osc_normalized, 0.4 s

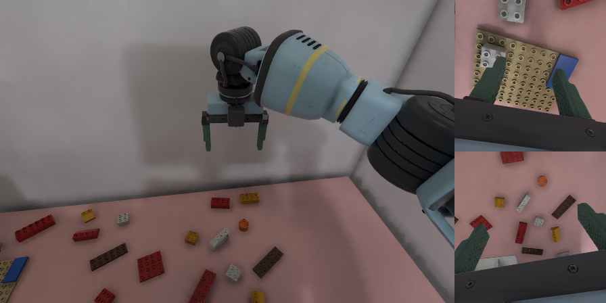R 590 -34 313, 0 0 -100, 0 -100 0, 110. L 466 616 73, 1 0 -100, 18 -98 0, 58. Base. Camera 174 -3 634, 77 -3 -63, -3 -100 0

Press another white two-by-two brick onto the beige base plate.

[0.000, 0.000, 0.000, 0.000, 0.000, 0.000, -1.00, 0.259, -0.569, 0.002, -0.005, -0.002, 0.160, -0.05, 0.000, 0.000, 0.000]
